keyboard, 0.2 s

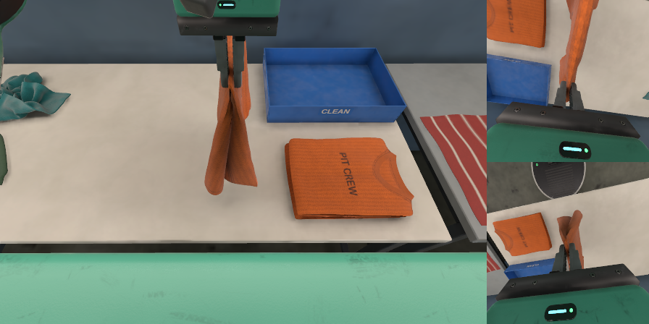R -18 223 290, 0 100 -1, -100 0 1, 7. L -18 224 514, 1 100 -1, -100 1 1, 8. Base. Head 0 57. Camera 668, 0 84 54, 100 0 0

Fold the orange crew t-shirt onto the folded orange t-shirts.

L> x1 B -5 -63 -0.1
